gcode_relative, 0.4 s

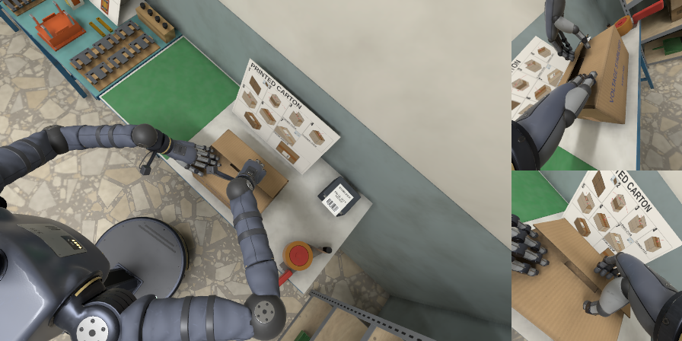R 571 -263 1026, -3 -1 -100, 100 9 -3, 61, tips 15 9 124, 21 84 125, 4 86 125, -13 86 121, -27 88 109. L 501 -68 970, 5 -9 -99, -43 90 -11, 30, tips 55 -104 74, 27 -143 97, 4 -154 101, -18 -145 97, -40 -123 85. Base. Camera 314 -335 1969, 30 6 -95, 56 -82 13

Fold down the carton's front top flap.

T1 G91 G1 X-4.9 Y0.9 Z-17.9 A0.0 B0.0 C0.0 S56.4
T1 M100 (index) 0.0 0.0 1.1
T1 M100 (middle) 0.4 -1.6 -0.5
T2 G91 G1 X11.8 Y-5.4 Z13.6 A-3.4 B-1.8 C-0.2 S20.4
T2 M100 (middle) 0.2 2.5 1.7
T2 M100 (ring) -0.1 0.3 1.3
